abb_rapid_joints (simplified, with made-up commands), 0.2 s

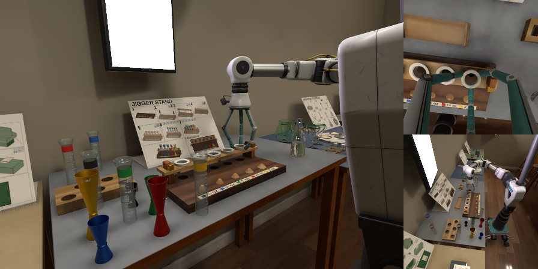R joints 109 56 -95 108 -83 92 -8, 490 -203 84, 0 0 -100, -50 -87 0, 43, tips 0 -27 198, 25 14 199, -24 14 199. Torso joints 251. Base. Camera 4 455 308, 71 -67 -21, -69 -72 -3
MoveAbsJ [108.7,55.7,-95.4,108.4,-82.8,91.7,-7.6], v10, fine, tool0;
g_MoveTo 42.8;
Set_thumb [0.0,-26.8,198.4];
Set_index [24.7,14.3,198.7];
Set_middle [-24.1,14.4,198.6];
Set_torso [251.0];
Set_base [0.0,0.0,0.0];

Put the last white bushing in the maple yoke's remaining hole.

g_MoveTo 43.3;
Set_thumb [0.0,-27.6,198.3];
Set_index [25.7,14.3,198.7];
Set_middle [-25.1,14.4,198.6];
